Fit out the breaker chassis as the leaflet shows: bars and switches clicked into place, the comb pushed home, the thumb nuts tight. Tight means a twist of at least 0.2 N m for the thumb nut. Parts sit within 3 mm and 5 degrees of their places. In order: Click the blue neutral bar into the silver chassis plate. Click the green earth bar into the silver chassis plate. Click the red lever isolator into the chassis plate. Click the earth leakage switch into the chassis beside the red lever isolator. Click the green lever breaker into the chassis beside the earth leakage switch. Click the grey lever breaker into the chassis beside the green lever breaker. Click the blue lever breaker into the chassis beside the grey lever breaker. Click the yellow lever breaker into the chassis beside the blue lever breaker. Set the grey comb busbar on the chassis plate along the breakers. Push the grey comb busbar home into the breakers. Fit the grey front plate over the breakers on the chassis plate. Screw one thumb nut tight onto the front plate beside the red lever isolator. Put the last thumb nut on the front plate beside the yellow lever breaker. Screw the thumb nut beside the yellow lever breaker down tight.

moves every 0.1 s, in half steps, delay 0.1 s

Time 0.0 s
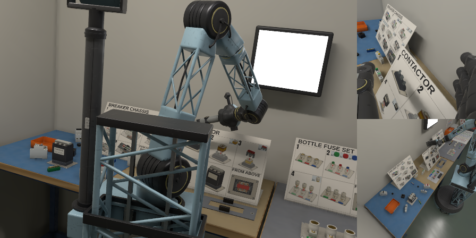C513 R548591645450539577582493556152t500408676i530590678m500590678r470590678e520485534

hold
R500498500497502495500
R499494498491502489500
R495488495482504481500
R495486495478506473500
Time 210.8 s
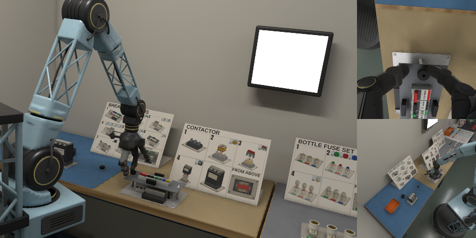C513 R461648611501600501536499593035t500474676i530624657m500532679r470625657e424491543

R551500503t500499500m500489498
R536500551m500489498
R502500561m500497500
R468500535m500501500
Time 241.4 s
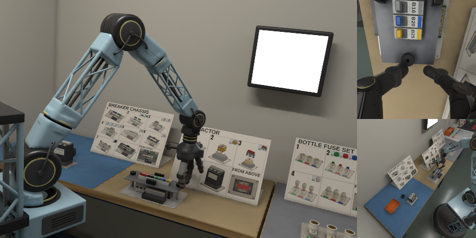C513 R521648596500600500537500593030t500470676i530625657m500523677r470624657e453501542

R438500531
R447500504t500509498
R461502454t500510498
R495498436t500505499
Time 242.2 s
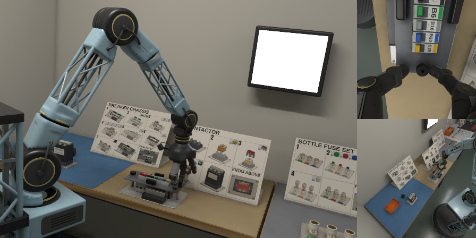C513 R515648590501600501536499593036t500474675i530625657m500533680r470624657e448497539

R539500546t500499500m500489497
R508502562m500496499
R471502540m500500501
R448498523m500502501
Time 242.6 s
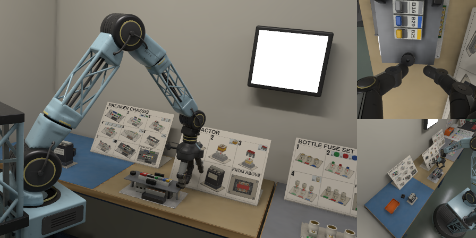C513 R521649596500600500537500593029t500471676i530625657m500523677r470624657e453501542

R438500531t500504499
R445502506t500509499
R460502456t500511498
R494498438t500505499
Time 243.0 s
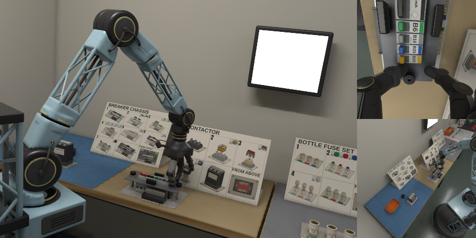C513 R509649598501600500537500593030t500471676i530625657m500525678r470624657e448499543

R530498458t500501500
R552502477t500499500
R559502473
R552500500m500490498
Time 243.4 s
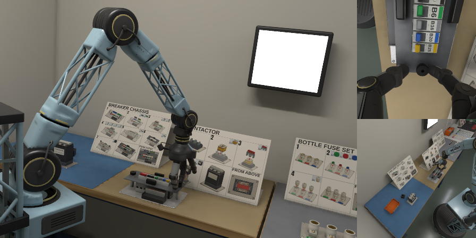C513 R515648590501600501536499593036t500474676i530625657m500533680r470624657e448497539

R539500548t500499500m500489497
R506500562m500496499
R469502537m500501500
R447498521
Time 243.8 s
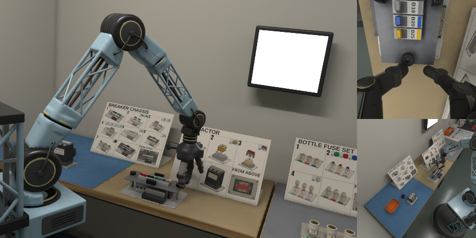C513 R521648596500600500537500593029t500471676i530625657m500523677r470624657e453501542

R440500531t500504499
R456502517t500508498
R482502483t500511498
R510500463t500505499
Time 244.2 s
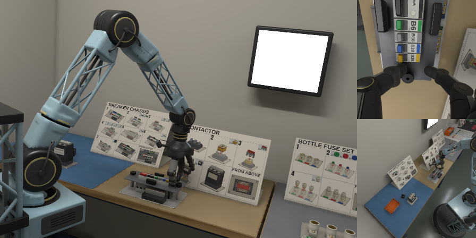C513 R511648600501600500537499593032t500469676i530625657m500525678r470624657e448499543

R526502472t500501500
R524508488
R512512495
R501510498t500499500
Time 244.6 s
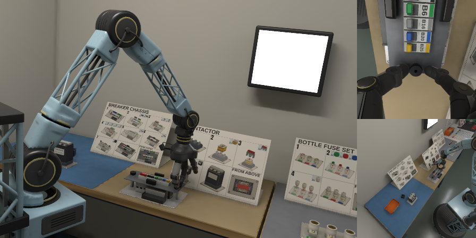C513 R515649594500600501537499593028t500474675i530625657m500525678r470624657e450499541

hold
Rt500498501
Rt500497501
Rt500498501
R500504500t500502501m500496500
R500500500t500506501m500493500
Rt500502500m500496499
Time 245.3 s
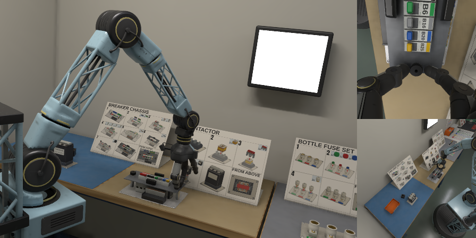C513 R515649594500600500537499593027t500474675i530625657m500525678r470624657e450499542

R498500501500502500500t500515494i500495504m500476490r500495504
R498500501500526500500t500527487i500493506m500459477r500493506
R500500500500558500500t500533483i500493506m500452470r500492506
R500498500501578498500i500492506r500492506
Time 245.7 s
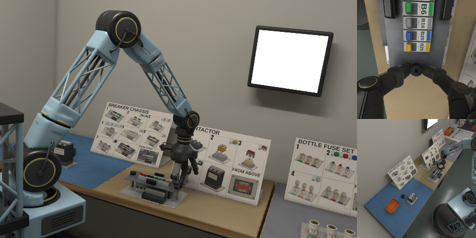C513 R515649594500600500543500590019t500477675i530622659m500520677r470621660e450499542

R499498502501582498500t500533483i500492506m500452470r500492506
R497498503502558501500i500492506m500453471r500492505
R498498501500526500500i500492505r500492505
R500498500500506500500i500492505r500492505
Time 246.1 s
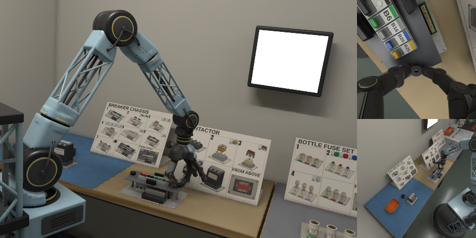C513 R515649594501600500581499559018t500478675i530613666m500519676r470612667e447499546

Ri500492505r500492505
R499498502500502500500i500492505r500492504
R499498502500524500500i500492505r500492504
R499498502500550500500i500494503r500493504
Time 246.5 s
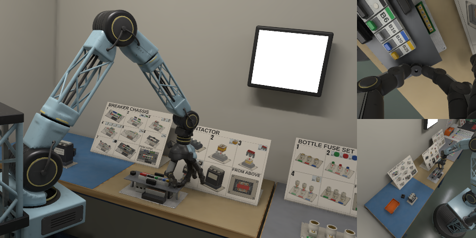C513 R515649594501600500583499556018t500478675i530603672m500519677r470602672e446499546

R499498502500568500500
R499498502500570500500
R499498502500550500500i500498501r500498501
R499498502500524500500
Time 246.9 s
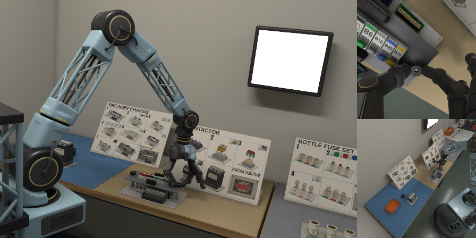C513 R515650594501600500598499519018t500478675i530597675m500519677r470596676e444499550

hold
hold
R500498500t500528487i500499500m500458477
R502496501t500512496m500481493
R504490499t500499500i500501500m500499500
